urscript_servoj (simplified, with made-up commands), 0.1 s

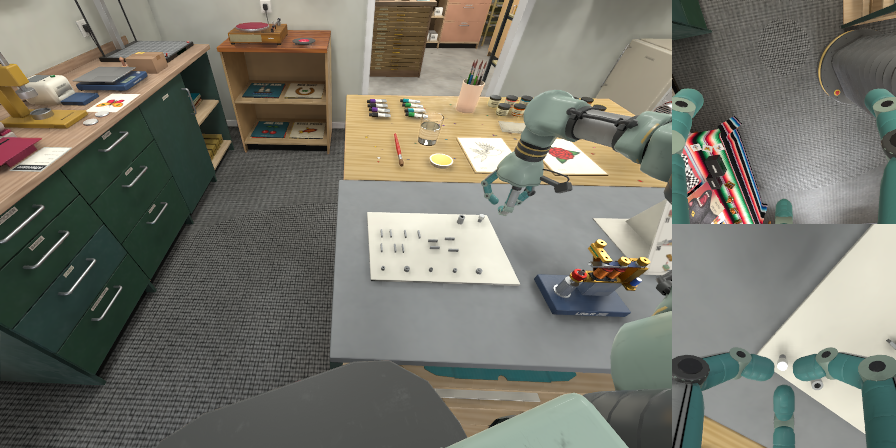R joints 103 66 -119 65 130 -92 -56, 485 -588 84, 0 0 -100, 17 99 0, 19, tips 0 -18 133, 15 8 133, -15 9 133. L joints 3 135 5 100 -79 109 -115, 336 443 398, 0 0 -100, 0 -100 0, 142, tips 0 82 147, 71 -41 147, -71 -41 147. Torso joints 408. Base. Head -18 45. Camera 102 -26 565, 67 -22 -71, -31 -95 0
right: servoj([1.7990, 1.1496, -2.0724, 1.1287, 2.2620, -1.6122, -0.9856])
right: rq_move(221)
right: set_thumb([0.000, -0.018, 0.133])
right: set_index([0.015, 0.008, 0.133])
right: set_middle([-0.015, 0.009, 0.133])
left: servoj([0.0586, 2.3610, 0.0820, 1.7398, -1.3801, 1.9018, -2.0044])
left: rq_move(0)
left: set_thumb([0.000, 0.082, 0.147])
left: set_index([0.071, -0.041, 0.147])
left: set_middle([-0.071, -0.041, 0.147])
set_torso([0.408])
set_base([0.000, 0.000, 0.0000])
set_head([-0.3156, 0.7861])

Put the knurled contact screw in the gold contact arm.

right: servoj([1.6773, 1.0582, -2.0201, 1.0028, 2.2612, -1.5404, -1.2032])
right: set_middle([-0.016, 0.009, 0.133])
left: servoj([0.0623, 2.3605, 0.0809, 1.7422, -1.3802, 1.9029, -2.0040])
set_base([0.000, 0.000, 0.0001])
set_head([-0.3137, 0.7856])
